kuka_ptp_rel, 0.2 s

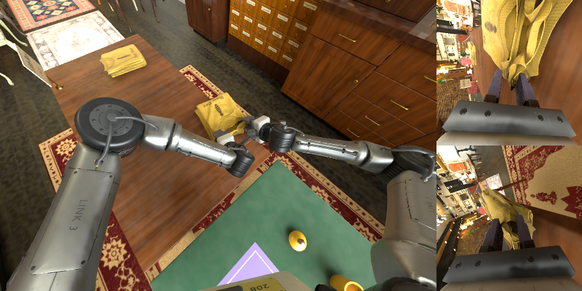R joints 61 57 -83 120 15 -44 -21, 551 -195 55, 80 35 -49, -47 -16 -87, 28. L joints 96 -6 -122 102 41 -97 46, 504 -63 54, 84 22 -50, -47 -16 -87, 28. Torso joints 223. Base. Head -10 64. Camera 221 -11 566, 43 -8 -90, -17 -98 0

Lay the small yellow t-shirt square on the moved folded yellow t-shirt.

R: PTP_REL {A1 -0.65, A2 1.78, A3 0.30, A4 2.51, A5 -0.56, A6 -0.64, A7 0.46}
L: PTP_REL {A1 -0.12, A2 -0.80, A3 0.77, A4 1.27, A5 0.60, A6 -1.96, A7 0.83}
